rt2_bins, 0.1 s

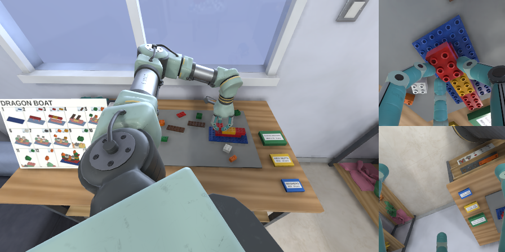R 425 -154 382, 0 0 -100, 0 100 0, 142, tips 0 -82 147, 71 41 147, -71 41 147. L 450 431 83, -1 0 -100, 59 81 0, 27, tips 0 31 148, 12 -11 148, -13 -11 148. Base. Head 59 46. Camera 67 71 611, 35 60 -72, 86 -51 0

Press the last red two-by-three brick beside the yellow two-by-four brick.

0 128 128 128 128 128 128 0 128 128 128 128 128 128 128 128 128 128 127 125 128 128 128 233 128 128 128 128 128 128 128 128 128 128 128 128 128 128
